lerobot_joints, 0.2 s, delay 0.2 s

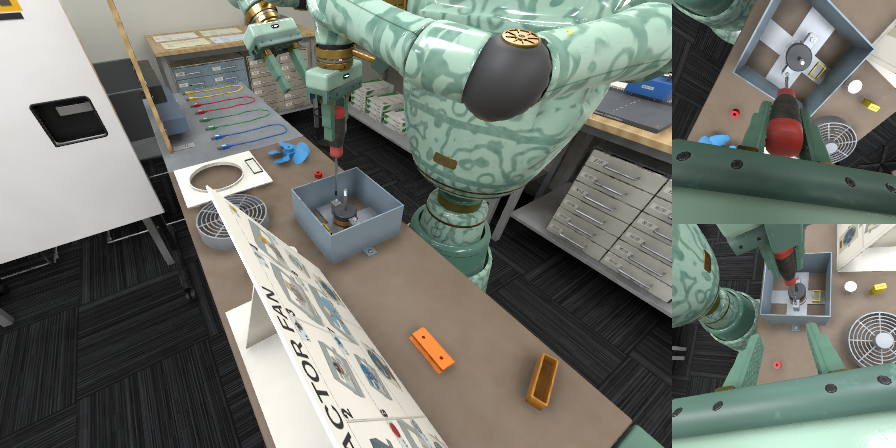R joints 90 87 -75 122 -79 89 -86, 356 -275 278, -4 64 -76, 100 5 -1, 50. L joints 91 -13 -80 84 -142 126 153, 367 -139 218, 1 0 -100, 98 20 1, 29. Torso joints 325. Base. Camera 759 293 491, -50 -55 -67, -74 68 -1
{"right_j1.pos": 89.7, "right_j2.pos": 86.6, "right_j3.pos": -75.3, "right_j4.pos": 122.1, "right_j5.pos": -78.5, "right_j6.pos": 89.2, "right_j7.pos": -86.4, "right_grip.pos": 45, "left_j1.pos": 91.5, "left_j2.pos": -12.6, "left_j3.pos": -80.1, "left_j4.pos": 84.1, "left_j5.pos": -141.6, "left_j6.pos": 125.6, "left_j7.pos": 152.6, "left_grip.pos": 27, "t1.pos": 324.7, "forward.pos": 0.0, "left.pos": 0.0, "turn_left.pos": 0.0}

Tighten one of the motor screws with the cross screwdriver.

{"right_j1.pos": 89.7, "right_j2.pos": 86.6, "right_j3.pos": -75.3, "right_j4.pos": 122.1, "right_j5.pos": -78.5, "right_j6.pos": 89.2, "right_j7.pos": -86.4, "right_grip.pos": 45, "left_j1.pos": 90.1, "left_j2.pos": -12.4, "left_j3.pos": -80.8, "left_j4.pos": 84.3, "left_j5.pos": -142.3, "left_j6.pos": 124.5, "left_j7.pos": 153.1, "left_grip.pos": 18, "t1.pos": 324.7, "forward.pos": -0.1, "left.pos": 0.0, "turn_left.pos": 0.0}
